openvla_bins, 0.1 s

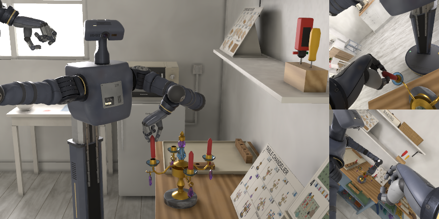R -427 -221 1331, 31 88 35, 90 -39 18, 13, tips 18 27 107, 18 67 108, 6 43 74, -10 40 66, -22 39 60. L -51 125 1552, 3 96 27, 100 -5 5, 6, tips 17 -33 123, 15 -62 125, 7 -45 63, -10 -43 56, -22 -42 51. Base. Camera 829, 1 -96 -26

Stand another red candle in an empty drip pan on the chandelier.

128 128 128 128 128 128 35 128 128 128 128 128 128 128 128 128 128 128 128 128 128 128 128 130 129 128 128 128 0 128 129 129 128 127 129 128 128 128 128 128 128 128 128 128 128 128 128
